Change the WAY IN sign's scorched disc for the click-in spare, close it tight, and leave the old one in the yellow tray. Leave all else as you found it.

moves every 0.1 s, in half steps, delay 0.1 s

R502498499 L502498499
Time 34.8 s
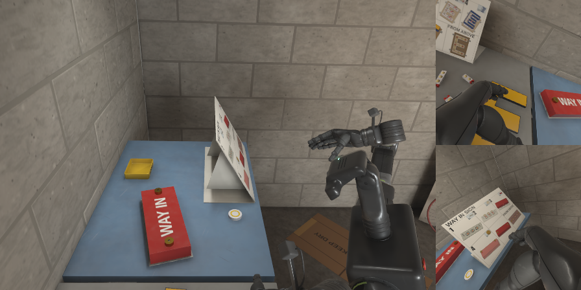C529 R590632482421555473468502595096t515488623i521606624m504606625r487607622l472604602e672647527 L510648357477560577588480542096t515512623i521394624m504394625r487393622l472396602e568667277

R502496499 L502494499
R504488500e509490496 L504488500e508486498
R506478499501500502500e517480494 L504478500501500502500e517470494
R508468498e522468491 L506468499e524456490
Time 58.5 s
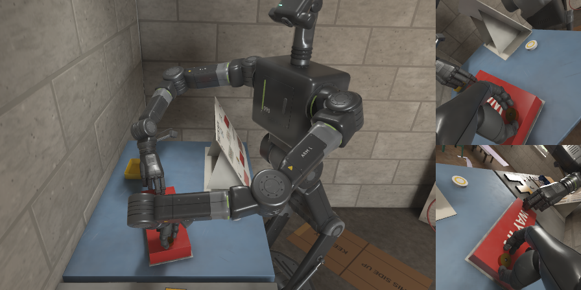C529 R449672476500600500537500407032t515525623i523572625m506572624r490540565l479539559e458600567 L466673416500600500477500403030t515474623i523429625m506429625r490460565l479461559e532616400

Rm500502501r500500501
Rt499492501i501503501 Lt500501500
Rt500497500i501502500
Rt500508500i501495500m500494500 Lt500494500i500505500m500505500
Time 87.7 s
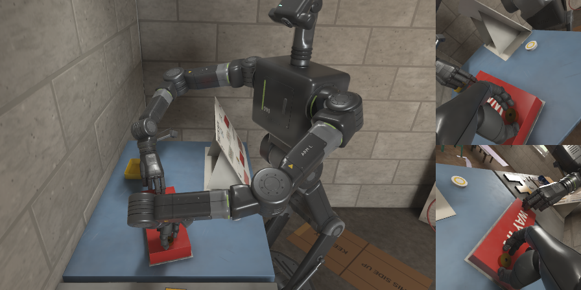C529 R449672475500600500537500407031t515524624i524570625m506569625r490540566l478539559e458601568 L467672416500600500476500403031t515476624i524430625m506431625r490460566l479461559e532614399

Rt500504500i500495500m500496500 Lt500496500i500504500m500505500
R501500503500498500500t500504500 L503498499498498499500t500496500i500504500m500505500
R502498501500494500500t500499500i500495500m500496500 L503498499500494500500t500501500i500505500m500505500
R503498499500490500500i500495500m500496500 L503498499500490500500i500504500
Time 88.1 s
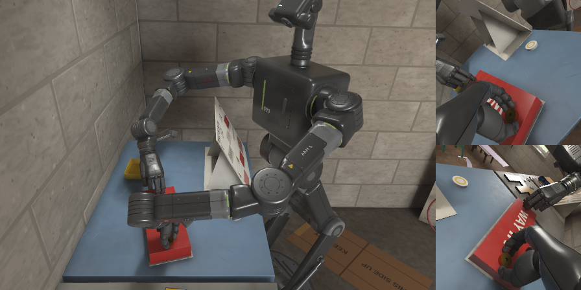C529 R449672476500600500538500407024t515527624i524565625m506566625r490540566l478539559e458601568 L466672416500600500477500403023t515473624i524434625m506436626r490460566l479461560e532614399

R503498499500484500500t500502500i499500500m500501500 L503498499500484500500t500498499i499500500m500501499
R503498499500470500500t501511498i499497499m500498499r500500499l501500499 L503498499500470500500t500489498i499502499m500504498r500499498l500499498
R502498501502442501500t502519495i498493497m500494497r500500497l501500497e493506451 L503500499499442502500t501485497i499504498m499506497r500500497l501500497
R501498498500416500500t502521494i499490497m500492497 L503498499499416502500t501487497r500500497l501500497
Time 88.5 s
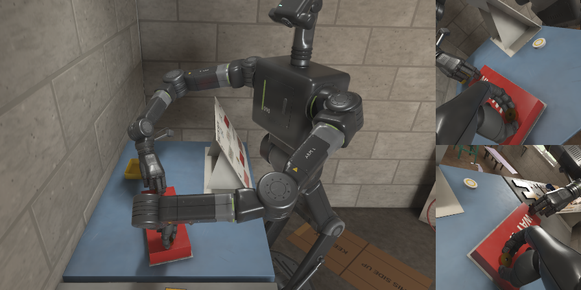C529 R449672476500600500552500414021t515529624i524564625m506564625r490540565l479539559e458603566 L466672416501600499493500400020t515472624i523436625m507436625r490460565l479461559e535615396

R504498497500402500500t501518494m500492497r500500497l501500497 L503498499501402503500t501487497i499505499m499508497r500500497l501499497
R504496497500396500500t501519494i499488497m500491497r500500497l501500498 L503498499502396501500t501486496i499506499m500509497r500500497l501500497e588520455
R503496499502396501500l500500498 L502498501502398501500t502484495i499507498m500510496r500500497l500500498
R503498499502398501500m499493497r500500497l500500498e506490392 L502498501502398501500t502482494i499509497m500511495r500500497l500500498
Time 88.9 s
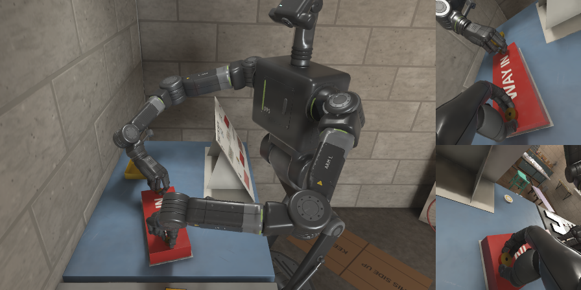C529 R449672476500600500593500464019t516529624i524563625m507562624r491540561l479539555e457605550 L467672416501600499555499417019t515470624i523437625m506436625r490460561l479461555e552620387

R502498501502398501500 L504498502502398501500i499508497r500499497l500500498e557538499
R502498501502398501500i498490496r500501497l500501498 L502498501502398501500l500499498e542556518
R502498501502398501500 L502498501500396500500r500499498
R502496501502398501500 L502498501499396502500
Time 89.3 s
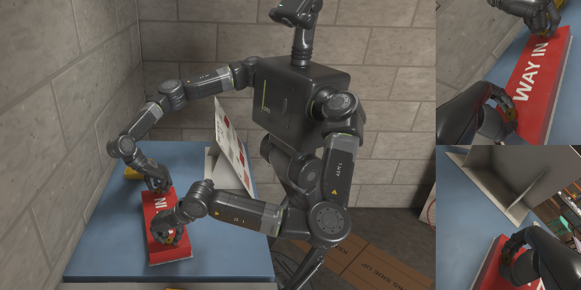C529 R449672476500600500595500531018t516529624i524563625m506562624r491541558l479540553e458603531 L467672416500600500596500470018t515470624i524437625m507437625r490459558l479460552e563626385

R502496501502396501500t500520494r499501498l500501499 L502498501499396502500
R502496501502408501500e510482460 L502498501499408502500r499499499l500499499
R502496501502442501500 L500496500498442499500
L500496500498476499500
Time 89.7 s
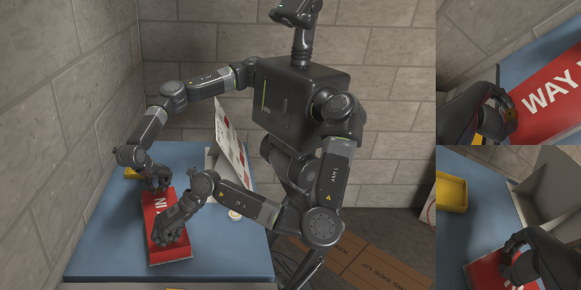C529 R449672475500600500557500582018t516530624i524564625m505562624r490542556l478541552e461600521 L467672416499600500594501534018t516470624i524437625m507436625r490459557l478459552e563635392

Ri498488496r500502499l500501499 Lr500498499
hold
Rt500517494i498490497m500494498r500501500 Lt501484495i499507498m499510496
Rt500508498i499495499m500497499r500499500 L502498501500502500500t500493498i499503499m500504498r500501500
R502498501t500499500i500501500m500501500l500499501 Lt500501500i500499500m500499500
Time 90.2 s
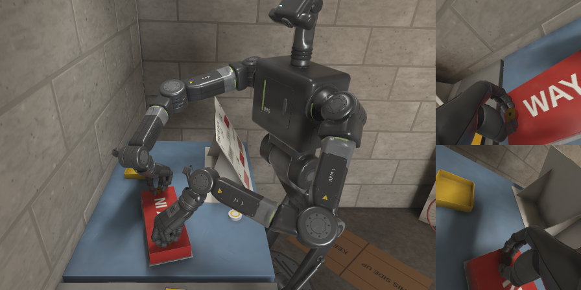C529 R449672475500600501554499584018t516530624i524564625m505562624r490543556l478542551e461599520 L467672416500600500592500538018t516470624i524437625m506437625r490457556l478459551e561636393

R502498501500504500500t500499500r500499500 L503498499500504500500t500501500
R502498501500508500500t500498500i500501500m500501500 L502498501500508500500t500501500i500498500m500498500
R502498501499534502500t500498500i500502500m500502500 L502498501500534500500t500502500i500498500m500498500
R501498503499570502500t500496500i500504500m500504500 L502498501499570497500t500503500i500497500m500497500
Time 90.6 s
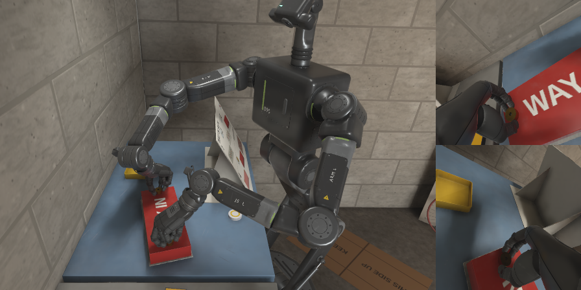C529 R449672475500600501557499582023t516528624i524566625m506564625r490542556l478541551e461600520 L467672416500600500594500534023t516472624i524435625m507434625r490458556l478459551e562636393

R501498503500596500500t500497500e491516538 L503498499500596500500i500498500
R501498503498602499500i500502500r500499502l501500501 L501496503502604501500m500497500r500500501l500500501
R501498503498602499500t499499500m500502500r500499504l501499504 L501496503502604501500i500499500r500501504l501502502
R501500503497600501500l501499503e483508582 L501496503502600501500l501502502
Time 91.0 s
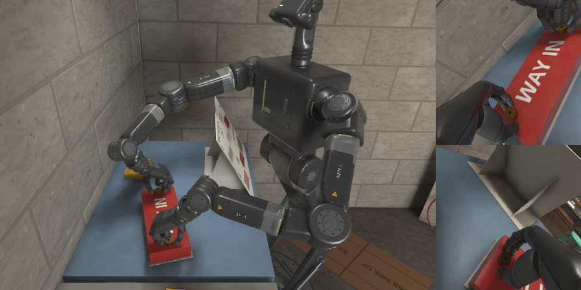C529 R449672475500600501594500533029t516525624i524569625m506568625r490541557l478541552e460602527 L467672416501600499596499473028t516475624i524432625m507431625r490458557l478459552e564629386

R501498503499602502500m501502501r500499506l501498503 L501496503502602501500t499501500r500501504l501502503
R501498503500604500500l501498503 L501496503502606501500i500499500r500501504l500500505
R501498503498606499500r500500504e495504606 L500496504502606501500r500501504l500500504
R501498503497606501500r500500502l500500502 L501496503500606500500r500500504
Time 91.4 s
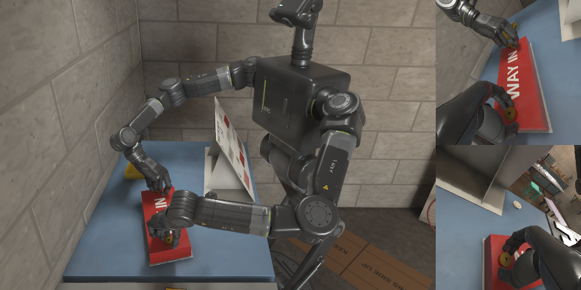C529 R449672475500600501594501465031t515524624i524569625m506570625r490540563l479538557e457604544 L467672415500600499557499418030t515476624i524431625m507430625r490460562l479461556e556623386

R503498504497608501500r500500502 L501498503500608500500i500499501r500500502l500500502
R504498502497606501500l500500501e508484593 L501496503500608500500r500500502
R504496502497584501500l500500501 L502496501500584500500l500500502
R504496500497544501500 L502496501500546500500
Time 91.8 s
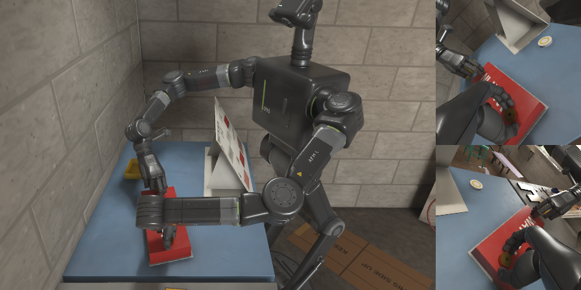C529 R449672476500600501548501412031t515524624i524569625m507570625r490540566l479538558e458603563 L467672416500600500489500401031t515476624i524430626m507430625r490460565l478461559e538618395

Rl500501501 L504500497498516499500
hold
R503498499500500500500
Rt500503500i500497500m500497500 Lt500498501i500504500m500503500
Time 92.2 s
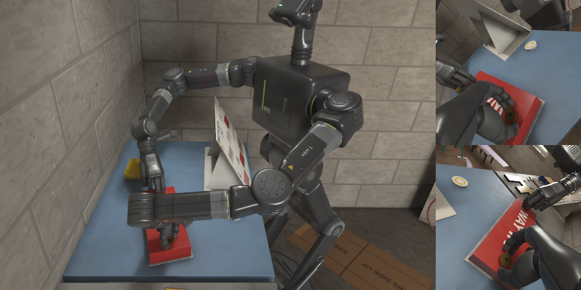C529 R449672475500600500537500407031t515524624i524569625m507570625r490540566l478539559e458601568 L467672416500600500476500403031t515476624i524430626m507430625r490460566l478461560e532615400

Rt500505500i500495500m500495500 L502498501500498500500t500496501i500506500m500505500
R502498501500498500500i500495500m500494500 Lt500496500i500507500m500505500
R502498501500496500500t500504500i499495500m500494500 L503498499500494500500t500494500i500505500m500505500
R503498499500492500500t500503499i499498499m500498499 L503498499500492500500t500497499i500502499m500501499
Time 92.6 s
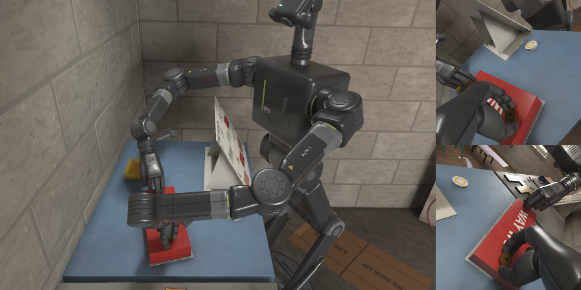C529 R449672476500600500537500407023t515528624i524565626m507565626r490540566l478539559e458601568 L466672416500600500477500403022t515473625i524436626m507435625r490460566l478461560e532615400

R503498499499486502500t501511497i499495498m499496497r500501498l501500498 L503498499500486500500t501490497i499505498m500504498r500500498l501500498
R503498499499474502500t501519494i499491497m499492496r500500497 L501498498500474500500t502483495i499508497m499507497r500500497
R503498499502446501500t501520493l501500497 L501498498499446502500t502482494i498509497m499509497l501500497
R503496499502418501500t501520494i498490498m500491497r500500497e490508426 L503498499499418502500t502482495i498510497r500500497
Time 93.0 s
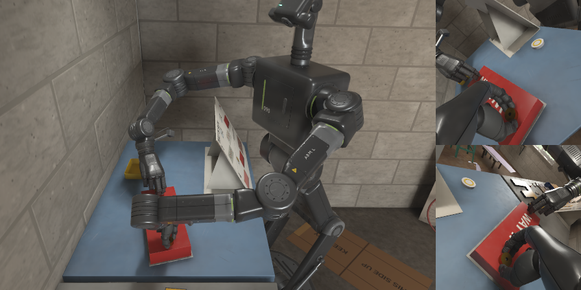C529 R449672476500600500549500413019t516530624i524563625m506563624r490540564l479539558e458602566 L466672416501600499490500400019t515470624i524437625m506436625r490460564l479461558e535616398

R504496497500402500500i498490497r500500497l500500498 L503498499499402502500t502482494i498511497m500508497r500500497l501500497
R504496497500398500500r500500497l500500498 L503496499502398501500t502481494r500500497
R503498499501398498500r500500497l500500498 L503496499502398501500t502480493m500509496r500500497l500500498
R503498499502398501500e506494392 L503498499502398501500r500500497l500500498
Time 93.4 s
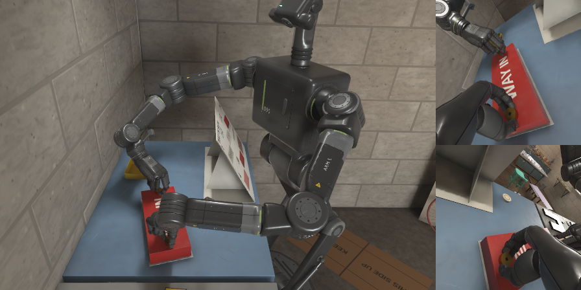C529 R449672476500600500592500460018t516530624i524563625m506563625r490540560l479539555e457604551 L467672416501600499553499415018t515469624i524437625m506437625r491460560l480461555e551623389

R503496499502398501500t500520493r500501497l500501498 L502498501499400502500i498512496l500500498
R503496499502400501500 L502498501499402502500m500509497r500499498l500499498e542530502
R503498499502400501500 L502498501500402500500
R504498500502400501500r499501499l500501498e518484430 L500498500502398501500
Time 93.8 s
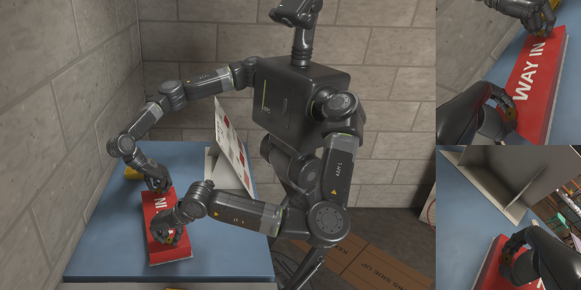C529 R449672476500600500596500527018t516530624i524563625m506563625r491541557l479540553e458603532 L467672416500600499594500466017t515469624i525437625m506437625r491460558l479460552e563627385

R504496502502398501500 L500498500499396502500t503481494r499499499l500499499
R502496501502400501500 L501496498499400502500
R502498501502432501500r500501499 L501496498499432502500
R502498501502468501500 L501496498498468499500i497511496r500498499l500499499
